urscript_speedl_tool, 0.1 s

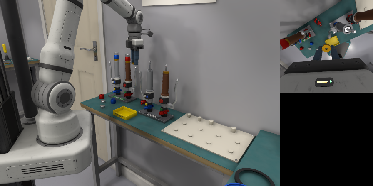R -29 227 1086, -1 100 0, 45 1 -89, 28. Camera 499, 0 35 94, 100 0 0

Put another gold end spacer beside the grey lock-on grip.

speedl(in_tool([0.103, 0.157, -0.155, -0.04, 0.02, 0.33]), a=5)
rq_move(216)
